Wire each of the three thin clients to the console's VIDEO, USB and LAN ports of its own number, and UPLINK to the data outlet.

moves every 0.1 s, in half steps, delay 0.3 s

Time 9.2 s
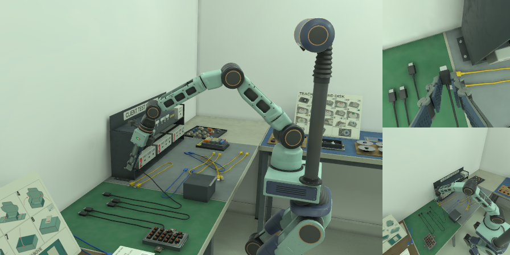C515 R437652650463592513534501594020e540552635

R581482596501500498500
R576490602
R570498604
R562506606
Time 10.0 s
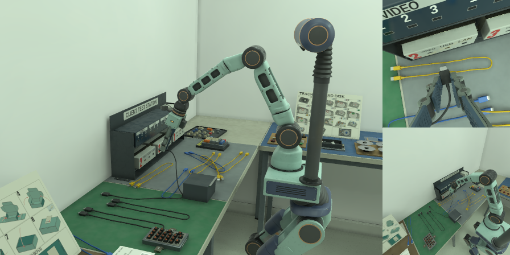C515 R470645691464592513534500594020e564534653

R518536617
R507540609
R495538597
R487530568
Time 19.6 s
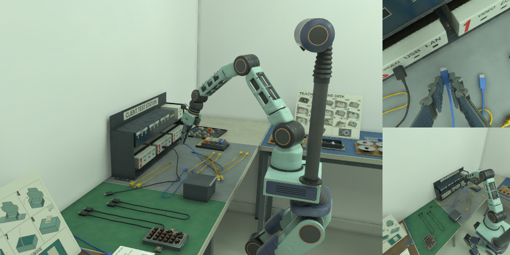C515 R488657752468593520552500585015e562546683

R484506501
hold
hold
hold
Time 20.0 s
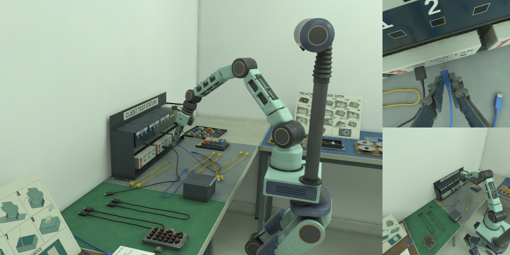C515 R478659748464592513534500594015e560550687

hold
R496500503499500502500
R491500504
R490500506
R491500504
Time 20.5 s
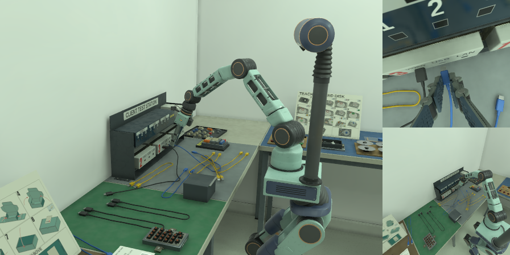C515 R478659748464592513534500594015e559551687

R491500504
R489500503
R489500503
R487500504
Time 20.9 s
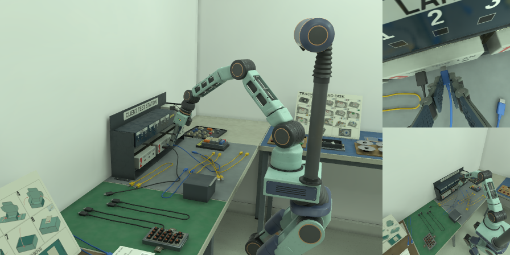C515 R476659750463592513534500594015e558552688

R483500507
R480500508
R480500508
R478500509
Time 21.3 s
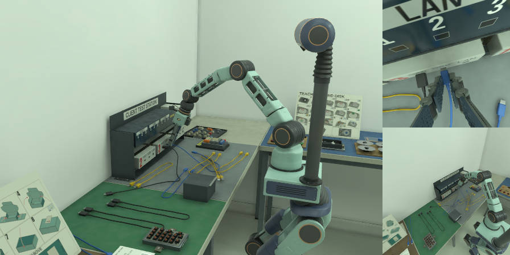C515 R475659750464592512534501594015e558553689

R475500509
R475500509
R475500509
hold
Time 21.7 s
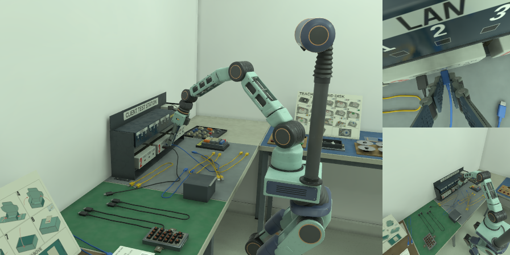C515 R474659750465593512534501594015e556554689

hold
R489500503
R503500499
R504500497
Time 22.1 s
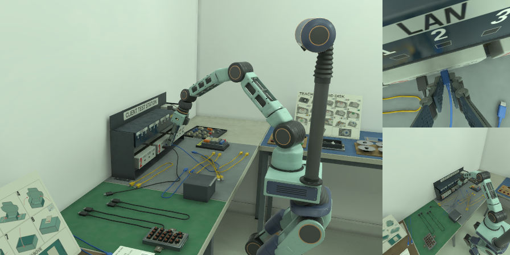C515 R474659750466593511534501594015e556555689

hold
hold
R503500499500500500510
hold
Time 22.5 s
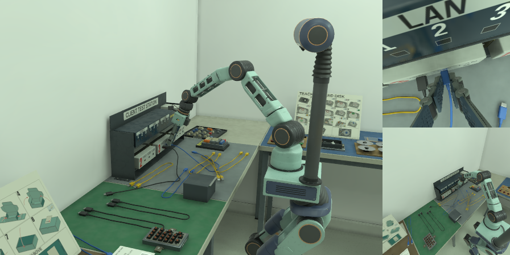C515 R474659750463592513534500594015e557553689

hold
hold
R501498498
R506488497
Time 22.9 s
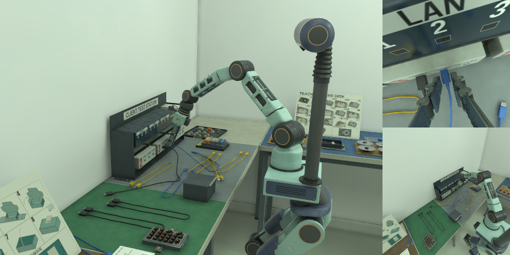C515 R474659750463592513534500594025e557553689

R513480496
R526476498500502500500
R539480502500506500500
R559488517500516500500
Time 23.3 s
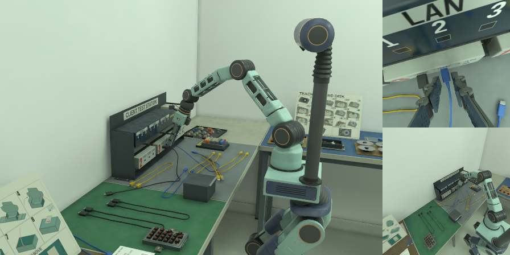C515 R475657750463592513534500594025e558552688

R575500530498528499500
R586516542499540497500
R590528549499548497500
R582536549499544497500
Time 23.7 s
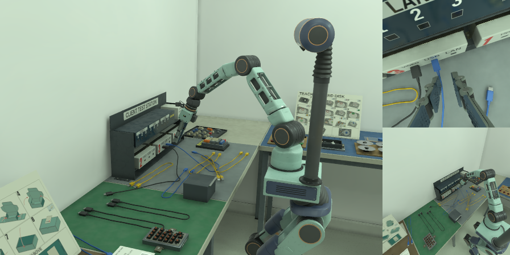C515 R485654752464592516542500591025e563547686

R567536544499536497500
R545532530499524497500
R524524515500510500500
R510512507
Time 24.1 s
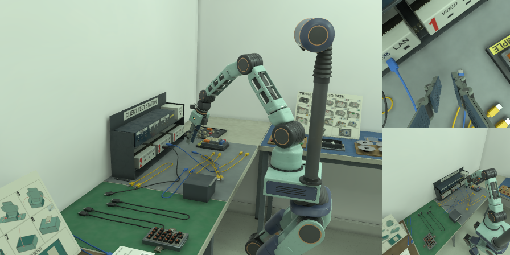C515 R504660762472593526568500573025e566545684

R504504502501502498500
hold
R498500499500500500500
hold
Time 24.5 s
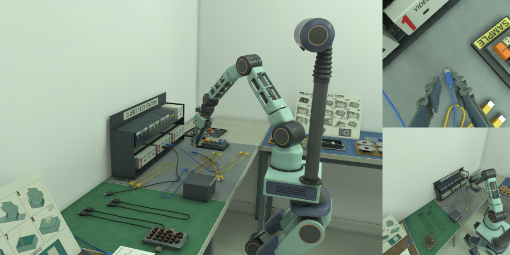C515 R509664765474593528574501567025e565546687

hold
R501510498
R503522499500502500500
R503536499
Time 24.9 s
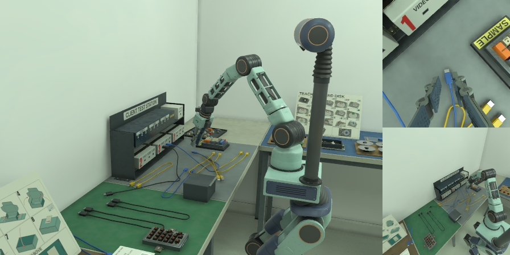C515 R508664765475593528574500567025e565546686

R503540499500504500500
R503536499
R501526498
R500520500
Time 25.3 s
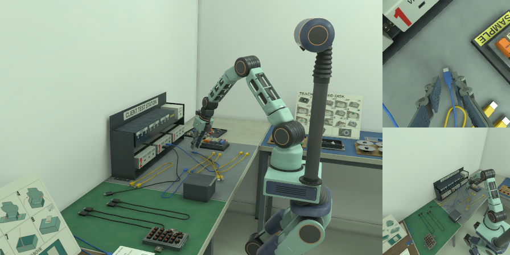C515 R509670765475593528575500566025e564548688

R500516500
hold
R500504500500500500475
hold
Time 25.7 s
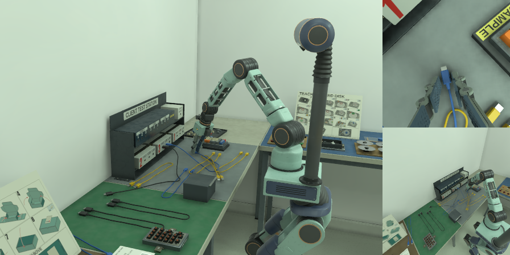C515 R509675765475593528576500565025e562551690

hold
hold
hold
hold
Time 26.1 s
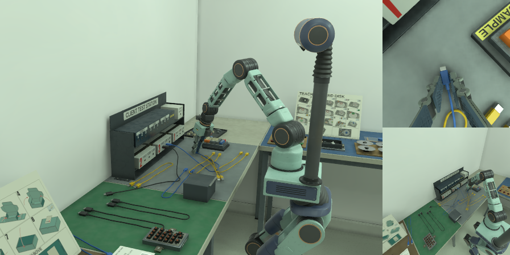C515 R509676765476593529576500565016e562551690

hold
hold
R496488495
R490470488
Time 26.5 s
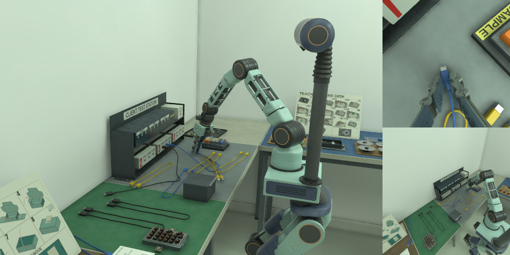C515 R509676765476593529576500565015e562551690

R477442475500492500500
R463422458500484500500
R449412447502478501500
R438412437501472503500
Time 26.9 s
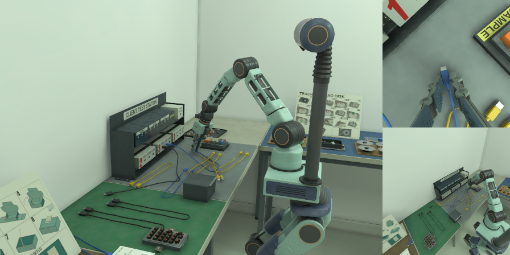C515 R508671763475593528575500566015e562550688

R432416431500468504500
R429420432500466504500
R423422431500466504500
R420428432500468504500
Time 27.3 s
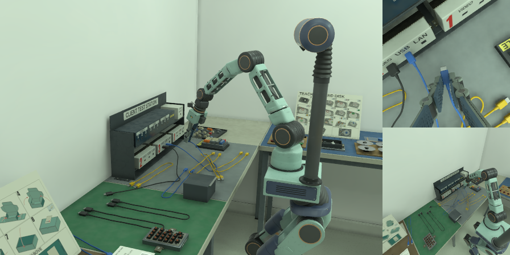C515 R496653751469592524562500578015e566541679

R420440441500472504500
R426454452501478503500
R440476471501488503500
R459490488499494502500
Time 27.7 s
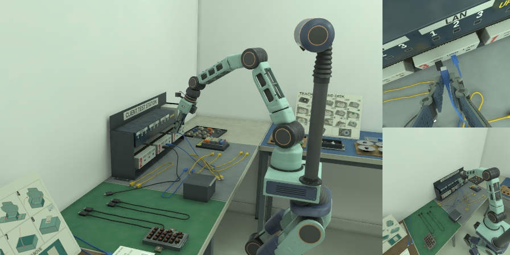C515 R479636736461591516542501591015e568538673

R480498499499498502500
hold
R500500500
hold
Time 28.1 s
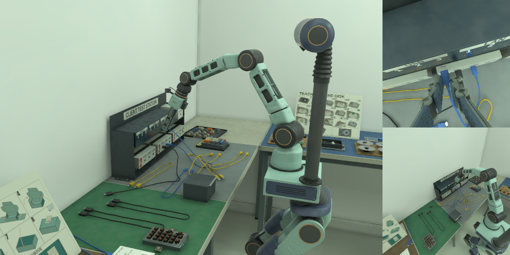C515 R468632731460591513533502594015e564539672

hold
hold
R497498501
R492500503
R490500502501498498500
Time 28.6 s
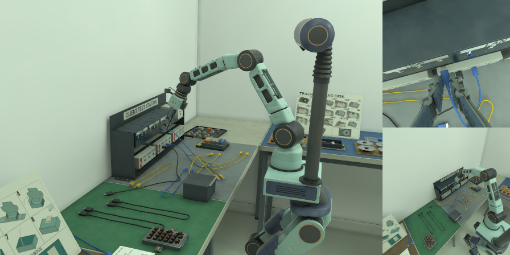C515 R468632731459590513534502594015e564540673

R490500502
R490500502
R491502504
R489500503
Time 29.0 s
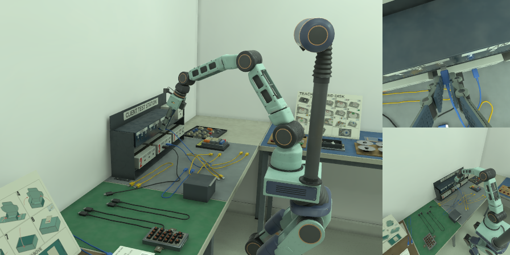C515 R466632731459590513533501594015e563540673

R487500504
R484500505
R483500507
R480500508
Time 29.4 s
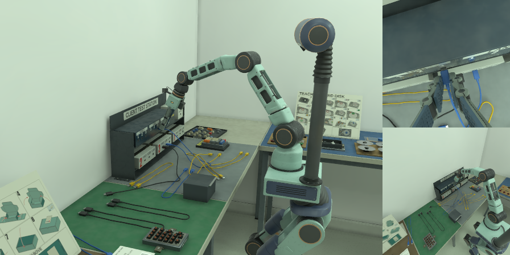C515 R465632731460591512533501594015e561542674

R478500509
R475500509
R471500512
R472498510
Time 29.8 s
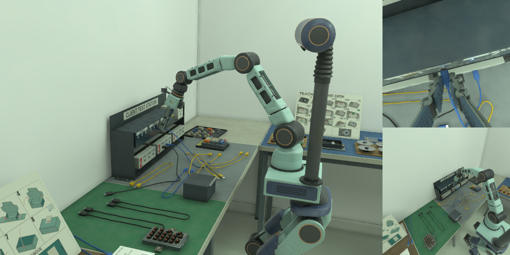C515 R465632732461591512533502595015e560543674

R475498509
hold
hold
R489500503
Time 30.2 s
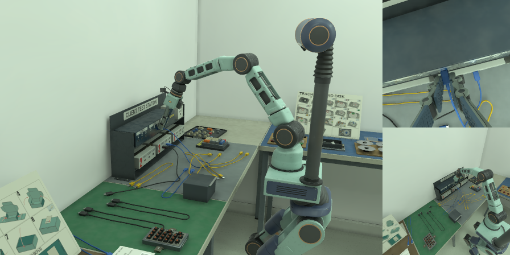C515 R464632732462592511533502594015e559544675

R501500498
R504500497503500506500
hold
hold
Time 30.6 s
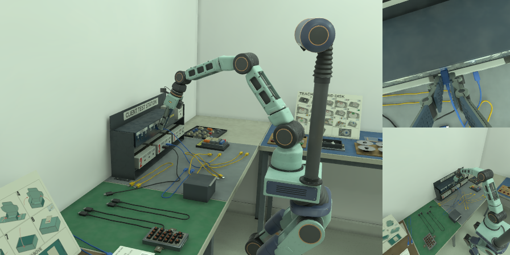C515 R464632732461591512533501594015e559543675

R503498499498500499510
R503498499498500499509
R503500499500500500500
hold
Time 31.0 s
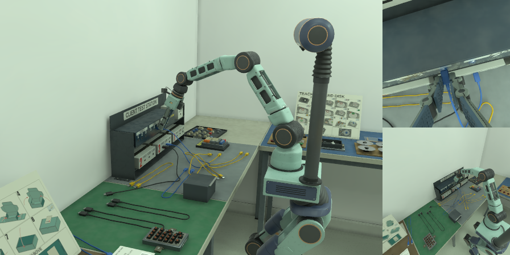C515 R464632732459590513533501594015e561542674

R501498498
R509486496
R520476492500498500500
R531468487500492500500
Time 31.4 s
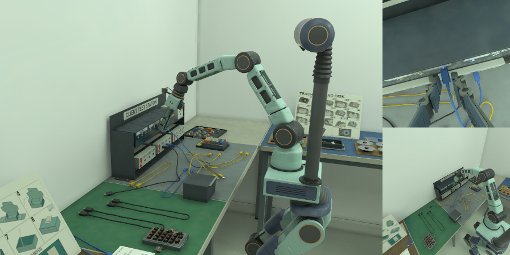C515 R464632732459590513533501594024e561542674

R543468482500484500496
R558472471498468499500
R569480459499450497500
R572492452499440497500
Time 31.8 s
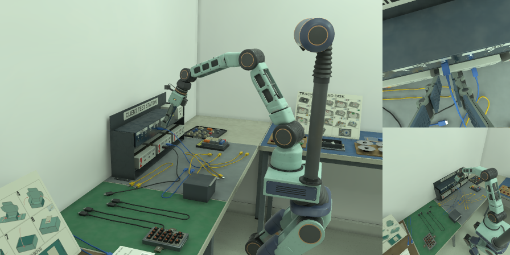C515 R469626730458590512529501596024e565539672

R570506448499436497500
R564518450499434497500
R559524452499434497500
R554528452499434497500
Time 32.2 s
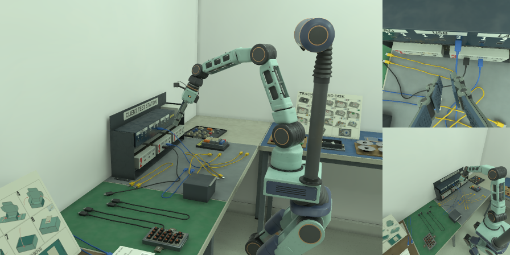C515 R484623720458591496493501600020e577533670

R551532454499434497500
R547534457501436498500
R547536457501434498500
R547536457501434498500
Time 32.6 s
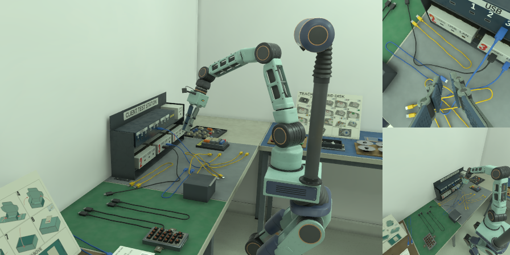C515 R496628710466591478447500585020e583532672

R544538458500434500500
R544542459500436500500
R544544459501436498500
R544546458501434498500
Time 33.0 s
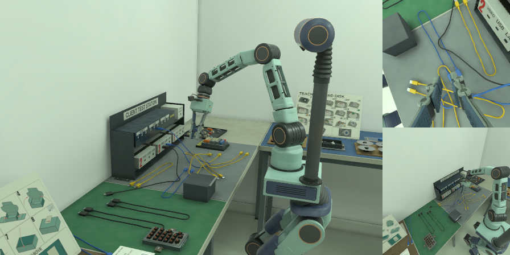C515 R506636701480592466413500549020e583533675

R543548457501434498500
R544552458502436501500
R546556454502436501500
R544558453502440501500
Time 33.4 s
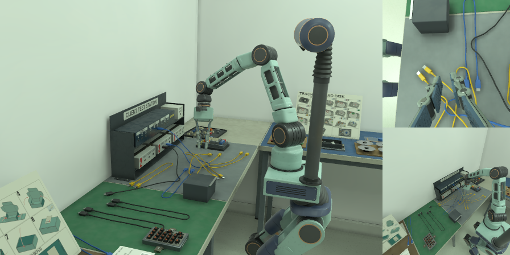C515 R516646691499592461400500503020e580535678

R540560458502448501500
R530548468500464500500
R519534481500478500500
R509516491
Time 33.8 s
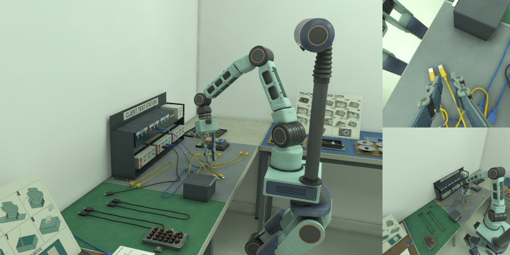C515 R525658681516593466409500458020e577537679

R504504497500498500500
R500500500
hold
R499502502502500501500
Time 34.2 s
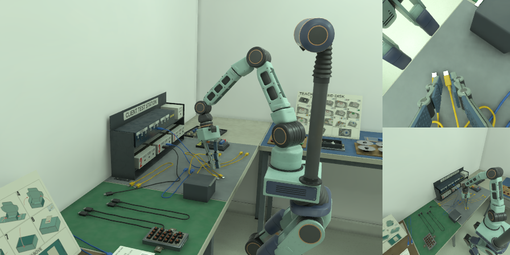C515 R529665678520593468417500445020e575538680

R499510502507500504500
R498520504512502506500
R497530505517502511500
R495536509521500516500
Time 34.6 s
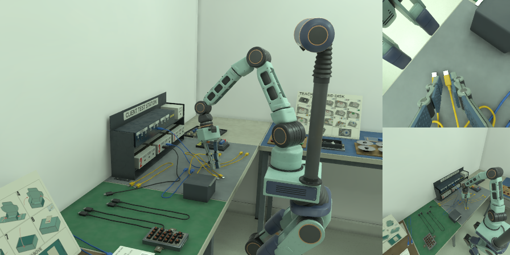C515 R529665678520593469417500445020e575538680

R497534505517500511500
R499528502509500505500
R499524502504500502500
R499520502
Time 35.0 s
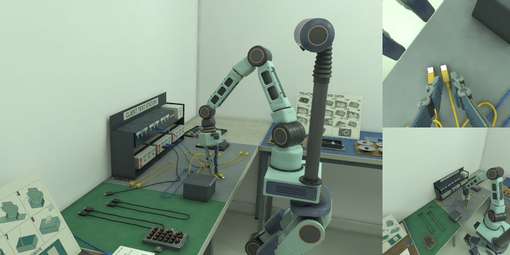C515 R528672679512598482416500445020e575536677

R500512500
R500506500500500500480
hold
hold
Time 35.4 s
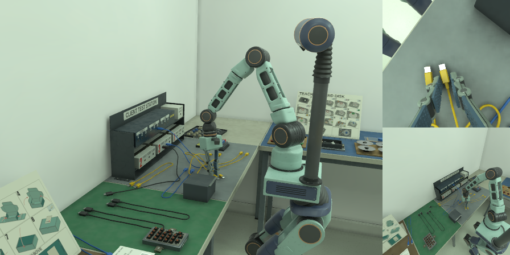C515 R528676679510598484416500446020e573537677

hold
hold
hold
hold
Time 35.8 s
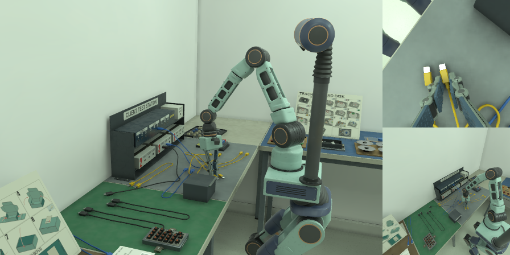C515 R528676679510598484416500446013e573538677

hold
R504488502
R503470504500504500500
R499444506498514499500
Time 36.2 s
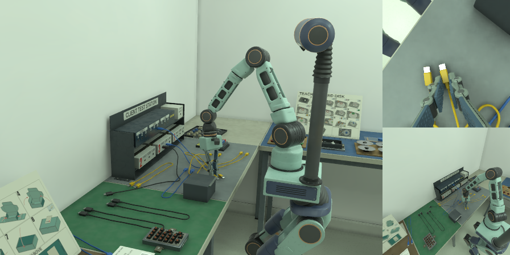C515 R528676679510598484416500446013e573538677

R495426513498526499500
R491414527496542498500
R488408541495556497500
R482418556492562498500
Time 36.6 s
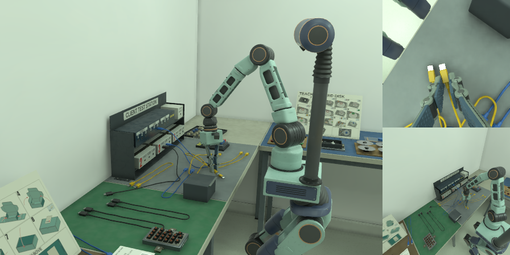C515 R528668680509598483412500452013e577535674

R479434566494564499500
R478454574494564499500
R473468578494564499500
R472482580495564502500
